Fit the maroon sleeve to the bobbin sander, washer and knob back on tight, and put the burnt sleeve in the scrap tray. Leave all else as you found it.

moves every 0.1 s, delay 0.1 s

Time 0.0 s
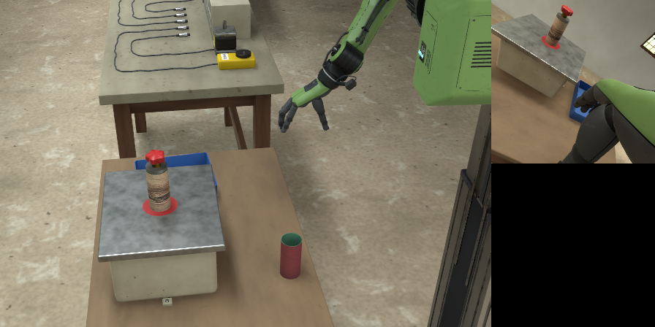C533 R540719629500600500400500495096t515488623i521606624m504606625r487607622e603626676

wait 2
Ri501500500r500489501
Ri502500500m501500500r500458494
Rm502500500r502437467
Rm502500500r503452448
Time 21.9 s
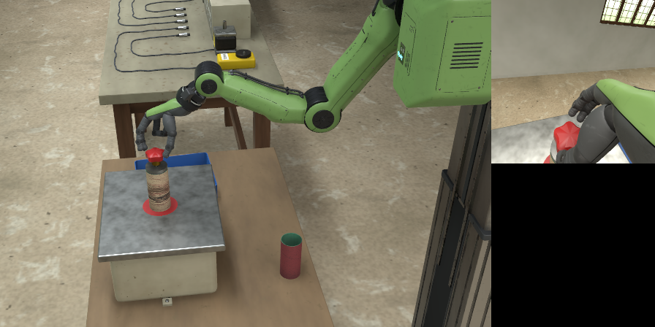C533 R444706578481591464412500547054t516514624i524584625m506583625r490541565e545685591

Ri500490500m500489500
Rt500506499i500497500m500497500r500500501
Rt501522496i499491499m500493498r500500497
Rt503534491i499486497m500488496
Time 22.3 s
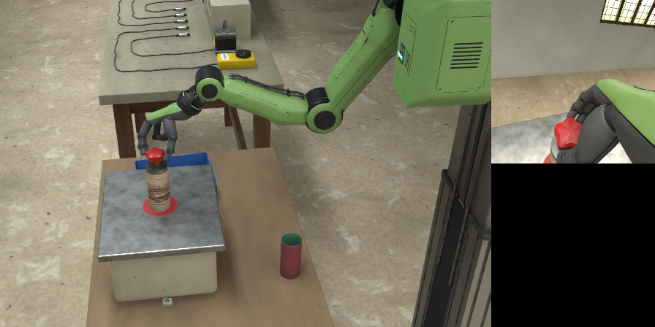C533 R444708578481591464412500547045t515516624i524576625m506576625r490540566e546686591

R499498500502498500500t503533490i499486497m500487496r500500497
R497496498514484495500t503533491i499484497m500486496r500500497
R495494496525469491500t502532491
R495495496524469493500t501530491i498485497r500500497
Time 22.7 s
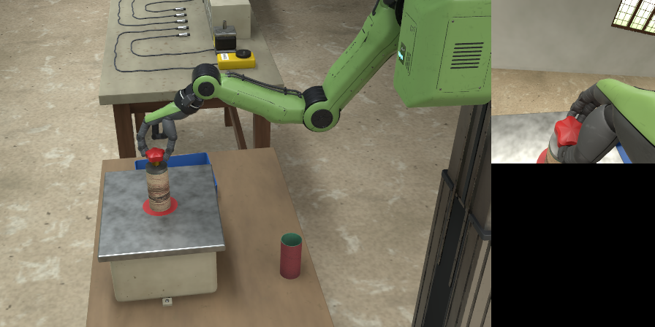C533 R444708577491596475405500532041t516519624i524575625m506575625r490540561e544684591

R497496496518475497500t501528492i498488498m500489497r500501497
R499496497515478500500t501525494i499490499m500491498
R499498499514479501500t501522495i499491499m500493498r500501498
R499499499514479502500t500520496r500501498
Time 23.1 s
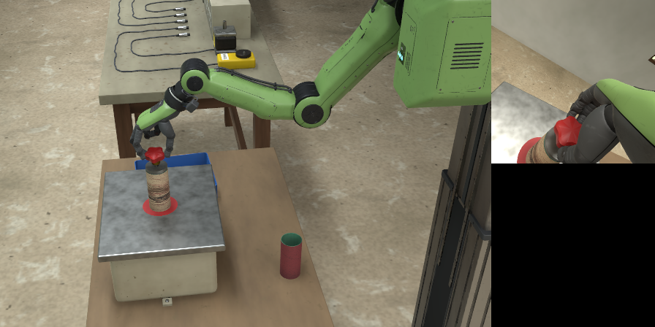C533 R444707577500600500400500495041t516519624i524575626m506575625r490541558e538680588

R500499499513481502500t499517496i498491498m500493497
R500500500508488502500t499517497i499492499m500494498r500501499
R499500501
Rt499521495i499490498m500492498
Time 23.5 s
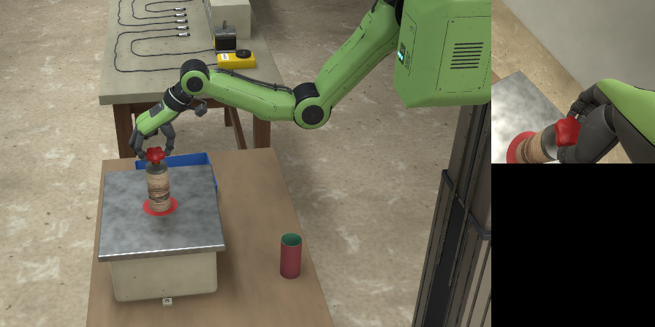C533 R444707576496599515404500473041t516519624i524576625m506575625r490543556e537680586

Rt499522495
R499499502t499521495
R499493502
R499488504500502500500
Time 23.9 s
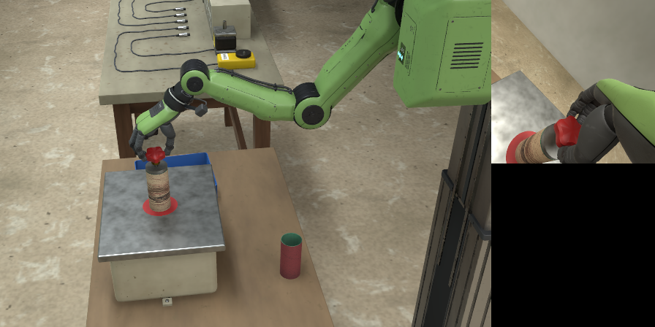C533 R444706576496599515404500473041t516519624i524576625m506575625r490543556e538680586

R502487516495511502500
R506490530490522504500
R509495542486531504500t502522495i498489498m500491497
R509499548484536503500
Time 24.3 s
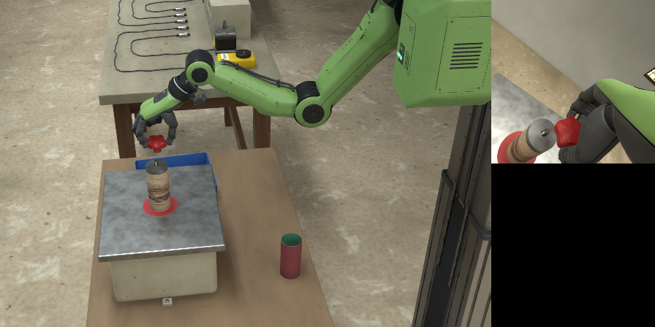C533 R445702585495600506400495496041t514520624i524576625m506575625r490543556e539681591

R509509546484536501500
R507521540485532499500
R505536526491520499500
R502546512496507499500t502523494
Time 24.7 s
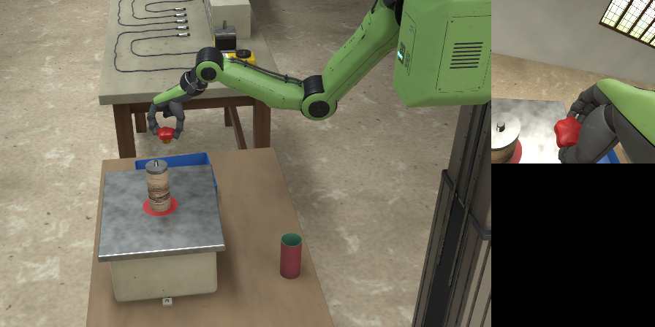C533 R449708603492599486411499545041t515520624i524576625m506575625r490543556e544683604

R501551504
R500548501500498500500
R501540500
R501528500500498501500
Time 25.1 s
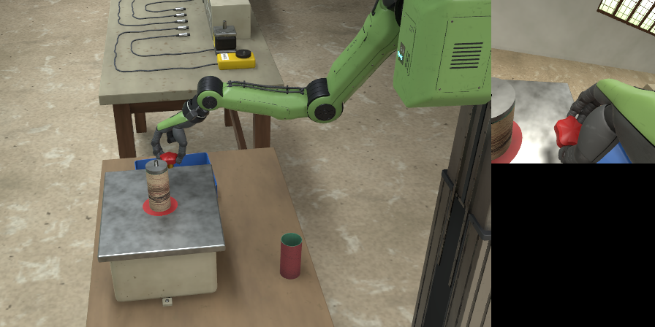C533 R449729604493598484411501546041t515520624i524576625m506575625r490543556e548686604

R501514501
hold
hold
R500500500
hold
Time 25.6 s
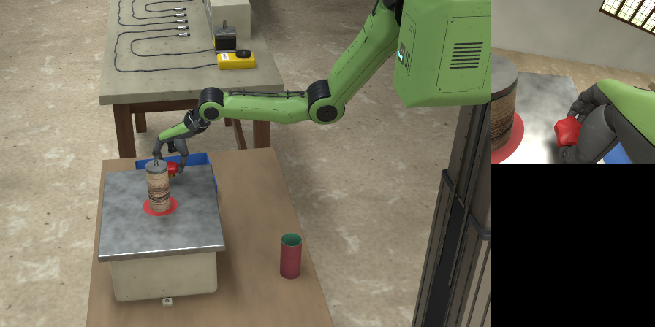C533 R449735604492598484411500545041t515520624i524576625m506575625r490543556e549686604

R500500500501499500500
R501505499503495500500
R502511498505492500500t503522495i498488498
R502512499504494500500
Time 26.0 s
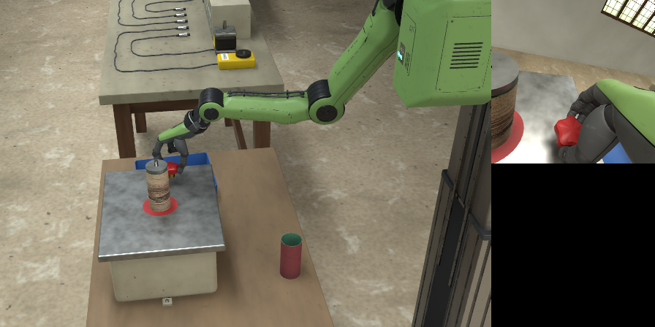C533 R449736604493599486409499542041t515520624i524576625m506575625r490543556e549687604

R501508500
R500504499
R500501499500500500500
hold
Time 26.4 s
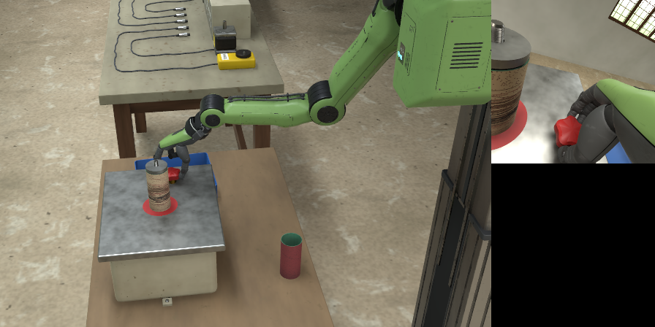C533 R450740604493599489407498537041t516520624i524576625m506575625r490543556e550687603

hold
Rt501511498i499494499m500495499
Rt499500500i500499500m500499500
Rt500499500i500502500m500502500
Rt500498500i500503500m500503500
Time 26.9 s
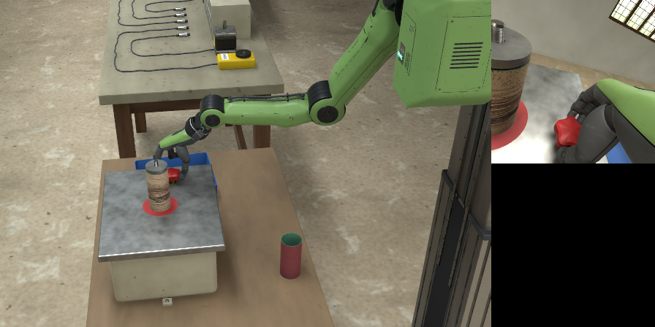C533 R450740604493599489407498537043t516518624i524577625m506575625r490543556e550687603

Rt500497500i500504500m500504500
Rt500493500i500506500m500506500r500499502
Ri500503500m500504500r500499505
Rt499497500r500499505
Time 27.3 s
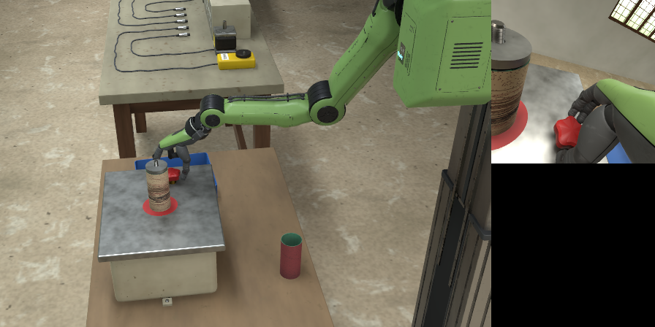C533 R450740604493599489407498537054t516513625i524582625m506581625r490542557e550687603

Rr500499506
R500500500r500499505
R500494500501499499500t500496500i500504500m501505501
R500482500502498499500
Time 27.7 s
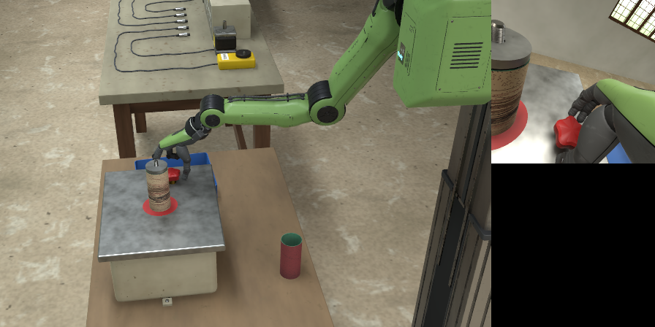C533 R450740604494599489407498537057t515511625i524583625m506582625r490541565e550687603

R499469499503498499500
R500459499504497498500
R499452497505495497500
R498451495505494497500
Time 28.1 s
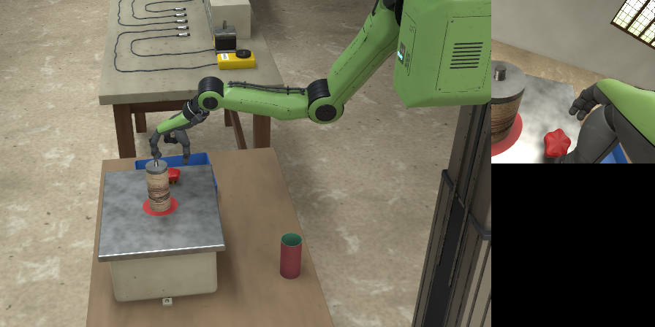C533 R450725604496600494405498532064t515507624i524586625m507587626r490541565e549686604

R496455486504492498500r500499501
R494465473503488498500
R491477461502484498500
R489490454501483499500
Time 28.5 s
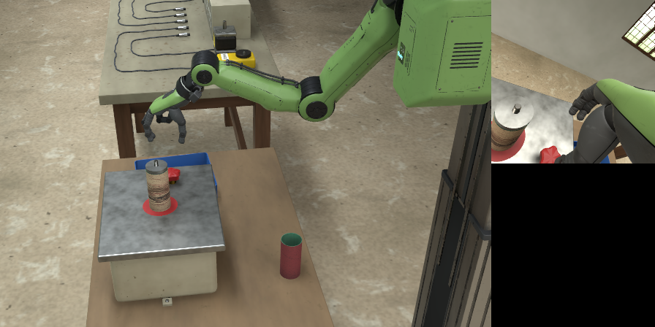C533 R448707596500600500402500518065t515507624i524586625m507587626r490540566e542683601

R490503455500485500500
R492515462500488500500
R495522475500492500500
R498523489
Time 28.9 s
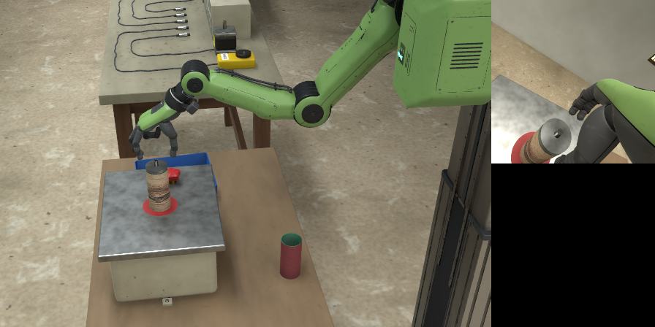C533 R444710579501600500400501496065t515507624i524586625m507587626r490540566e538680589

R500517497
R500508499
R500502499500500500500
hold
